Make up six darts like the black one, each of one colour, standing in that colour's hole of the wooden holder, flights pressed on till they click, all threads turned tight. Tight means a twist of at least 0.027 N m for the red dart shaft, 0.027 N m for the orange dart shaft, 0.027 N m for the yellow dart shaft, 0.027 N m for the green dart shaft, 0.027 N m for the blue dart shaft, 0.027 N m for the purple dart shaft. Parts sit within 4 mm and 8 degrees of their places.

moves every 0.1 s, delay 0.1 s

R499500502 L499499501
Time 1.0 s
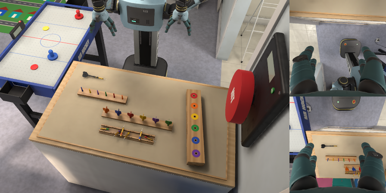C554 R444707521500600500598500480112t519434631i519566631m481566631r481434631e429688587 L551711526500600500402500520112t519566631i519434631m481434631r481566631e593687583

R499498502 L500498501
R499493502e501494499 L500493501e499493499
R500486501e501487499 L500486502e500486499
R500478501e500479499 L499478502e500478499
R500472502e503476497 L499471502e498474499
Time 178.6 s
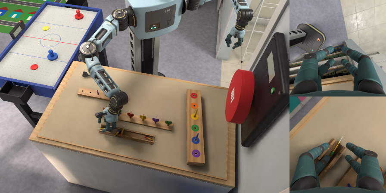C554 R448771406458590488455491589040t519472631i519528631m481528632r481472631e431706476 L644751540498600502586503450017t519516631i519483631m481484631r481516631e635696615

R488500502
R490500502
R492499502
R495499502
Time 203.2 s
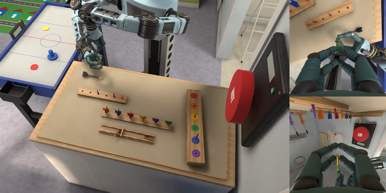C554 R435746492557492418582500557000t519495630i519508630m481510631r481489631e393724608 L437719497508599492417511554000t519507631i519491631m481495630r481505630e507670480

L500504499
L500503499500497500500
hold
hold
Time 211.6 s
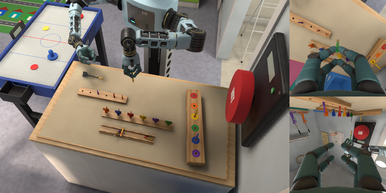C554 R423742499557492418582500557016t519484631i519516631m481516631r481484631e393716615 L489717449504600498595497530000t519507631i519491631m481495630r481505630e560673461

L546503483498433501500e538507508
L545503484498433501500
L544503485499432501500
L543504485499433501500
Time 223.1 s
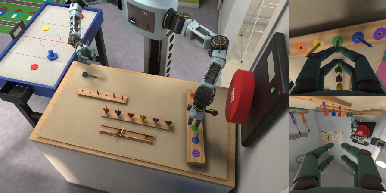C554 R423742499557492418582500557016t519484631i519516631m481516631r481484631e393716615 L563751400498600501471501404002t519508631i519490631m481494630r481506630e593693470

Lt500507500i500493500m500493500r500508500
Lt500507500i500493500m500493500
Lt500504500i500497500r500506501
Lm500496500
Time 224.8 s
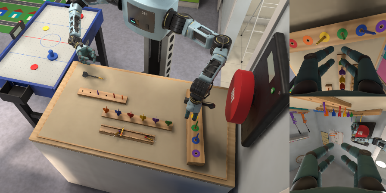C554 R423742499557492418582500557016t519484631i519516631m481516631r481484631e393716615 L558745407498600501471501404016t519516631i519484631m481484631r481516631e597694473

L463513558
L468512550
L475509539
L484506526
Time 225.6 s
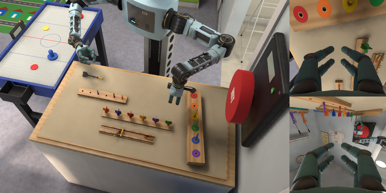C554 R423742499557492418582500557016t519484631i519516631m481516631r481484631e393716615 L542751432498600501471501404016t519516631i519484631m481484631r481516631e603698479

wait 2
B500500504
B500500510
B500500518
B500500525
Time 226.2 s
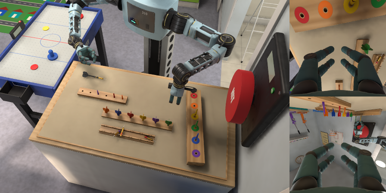C554 R424742498558492419582500558016t519484631i519516631m481516631r481484631e392716613 L543751433498600502472501404016t519516631i519484631m481484631r481516631e604698480

B500500533
B500500540
B500500547
B500500553
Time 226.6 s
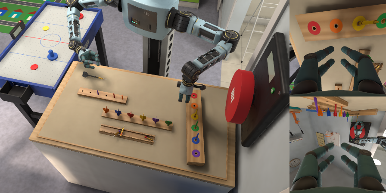C554 R431742490565492424576500565016t519484631i519516631m481516631r481484631e389716602 L556751436498600502481501402016t519516631i519484631m481484631r481516631e612698489

B500500558
B500500564
B500501569
B500501573
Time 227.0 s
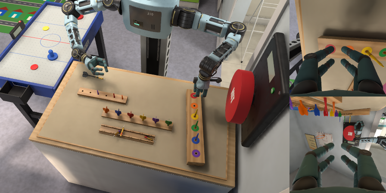C554 R446742477577492436564500577016t519484631i519516631m481516631r481484631e386716581 L579751445498600501498501400016t519516631i519484631m481484631r481516631e625698507

B500500577
B500500580
B500500583
B500500585
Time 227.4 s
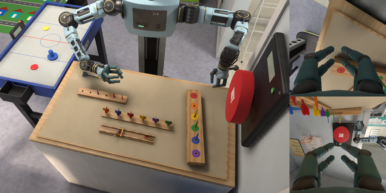C554 R470742464589492455545500589016t519484631i519516631m481516631r481484631e388716552 L606751463497600501520501402016t519516631i519484631m481484631r481516631e637698533

B500500586
B500500586
B500501586
B500501585
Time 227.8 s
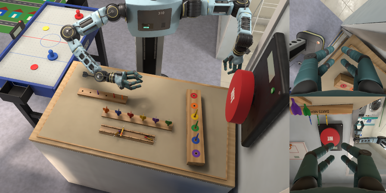C554 R498742457597492479521500598016t519484631i519516631m481516631r481484631e397716521 L631751490497600500544501410016t519516631i519484631m481484631r481516631e643698566

B500500583
B500500581
B500500579
B500500576
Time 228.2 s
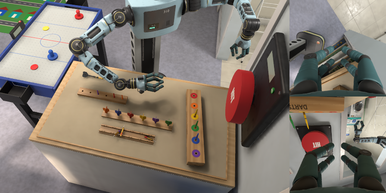C554 R528742456600492503497500600016t519484631i519516631m481516631r481484631e414716494 L648751521497600499565501424016t519516631i519484631m481484631r481516631e641698598

B500500571
B500500566
B500500561
B500500556
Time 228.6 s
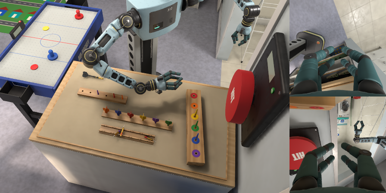C554 R552742462597492524475500597016t519484631i519516631m481516631r481484631e433716474 L656751550498600499580501439016t519516631i519484631m481484631r481516631e633698624

B500501549
B500501543
B500500536
B500500529
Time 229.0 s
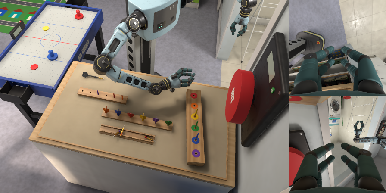C554 R568742469592492539461500592016t519484631i519516631m481516631r481484631e449716463 L658751572498600498588501452016t519516631i519484631m481484631r481516631e625698642

B500500521
B500500514
B500500507
hold
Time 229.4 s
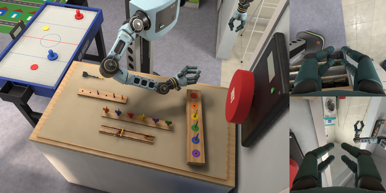C554 R575742473589492545455500589016t519484631i519516631m481516631r481484631e456716459 L658751582498600498591501458016t519516631i519484631m481484631r481516631e620698649

hold
R491499493496500503500t500496500i500504500m500503500r500497500
R482498484492500506500t500488500i500512500m500512500r500488500
R467497470484499511500
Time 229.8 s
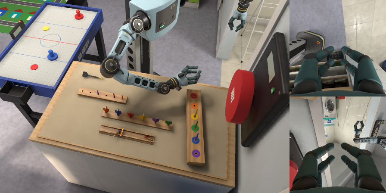C554 R575742473589493545455501589017t519483631i519516631m481517631r481483631e456716459 L658751582498600498591501459016t519516631i519484631m481484631r481516631e619698649

R455497458478499515500
R444499448473498519500
R439501442470496521500
R437505440469494523500
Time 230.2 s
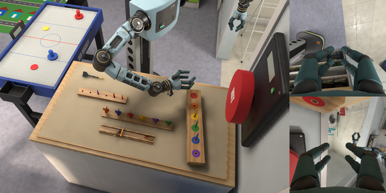C554 R562742460588517545453513587039t519472631i519527631m481528631r481472631e447704462 L657751582498600498591501458016t519516631i519484631m481484631r481516631e619698649

R437507438469493523500
R437510439471491524500
R438512440472490524500
R439514440473489525500
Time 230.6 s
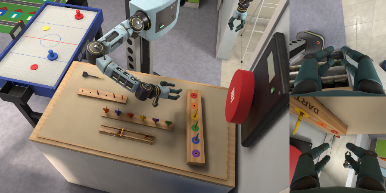C554 R540745440575554539441528575039t519472631i519528631m481528631r481472631e442697466 L657751582498600498591501458016t519516631i519484631m481484631r481516631e620698649

R440516441473488525500
R441518442475487525500
R443520444476485525500
R445522445478485526500
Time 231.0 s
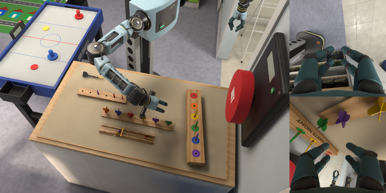C554 R519751419551582526423530557039t519472631i519528631m481528631r481472631e443698465 L657751582498600498591501458016t519516631i519484631m481484631r481516631e619698649

R447524446480485526500
R451527450482485526500
R455527454484486524500
R465523464487489520500
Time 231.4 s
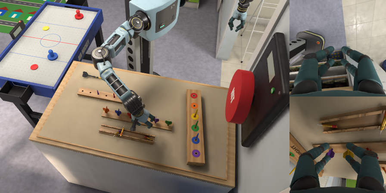C554 R500759401521597511408516536039t519472631i519528631m481528631r481472631e450702460 L657751582498600498591501458016t519516631i519484631m481484631r481516631e619698649

R475517475491492515500
R486510487494495509500
hold
hold
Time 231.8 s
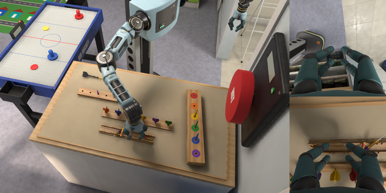C554 R489766390501600501403501525039t519472631i519528631m481528631r481472631e454706458 L657751582498600498591501458016t519516631i519484631m481484631r481516631e619698649

hold
hold
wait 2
R501500501
R502500501
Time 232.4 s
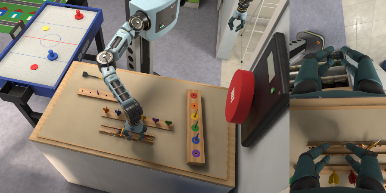C554 R489766390500600500403500524039t519472631i519528631m481528631r481472631e454706458 L657751582498600498591501459016t519516631i519484631m481484631r481516631e619698649

hold
hold
hold
hold
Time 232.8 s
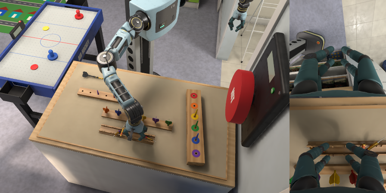C554 R490766390500600500403500524039t519472631i519528631m481528631r481472631e455706458 L657751582498600498591501458016t519516631i519484631m481484631r481516631e619698649

R499505501
R499511501
R500517501
R500518500e504502498
R503514498
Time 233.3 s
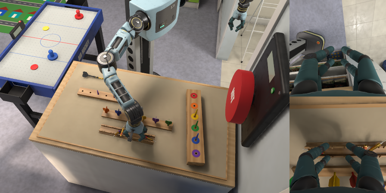C554 R490770390500600500403500524039t519472631i519528631m481528631r481472631e455707458 L657751582498600498591501459016t519516631i519484631m481484631r481516631e619698649

R505508497
R507503496
R508500495
R509499494
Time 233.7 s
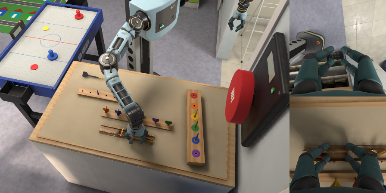C554 R491774389500600500403500524039t519472631i519528631m481528631r481472631e457708457 L657751582498600498591501458016t519516631i519484631m481484631r481516631e619699649

R510499494
R511499495
R512499496
R511499498
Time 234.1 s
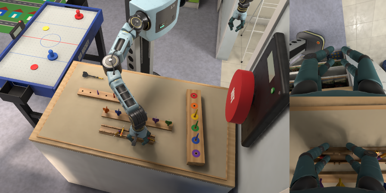C554 R495773386500600500403500524039t519472631i519528631m481528631r481472631e463709455 L657751582498600498591501458016t519516631i519484631m481484631r481516631e619699649

R508500499
R505500500
R502499500
R498493501
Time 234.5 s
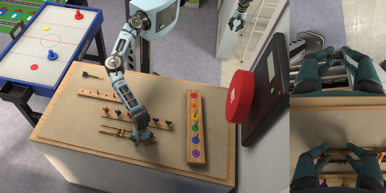C554 R498774385500600500403500524039t519472631i519528631m481528631r481472631e465710454 L657751582498600498591501458016t519516631i519484631m481484631r481516631e619699649

R495487502
R493481502
R494480502
R496485502
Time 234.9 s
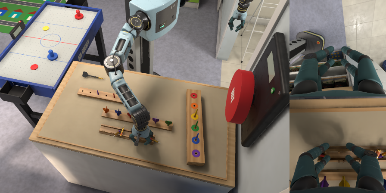C554 R497770386500600500403500524039t519472631i519528631m481528631r481472631e463709454 L657751582498600498591501458016t519516631i519484631m481484631r481516631e619699649

hold
hold
hold
hold
R499499501
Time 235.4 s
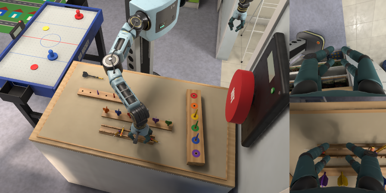C554 R496767386500600500403500524039t519472631i519528631m481528631r481472631e462707455 L657751582498600498591501458016t519516631i519484631m481484631r481516631e619699649

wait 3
R504499500499493499500t500506500i500494500m500493500r500506500
R509499500499484497500t500512500i500488500m500487500r500512500
R517499499497471494500t500509500i500491500m500491500r500509500
R523499499496460492500t500504499i500492498m500492498r500508498
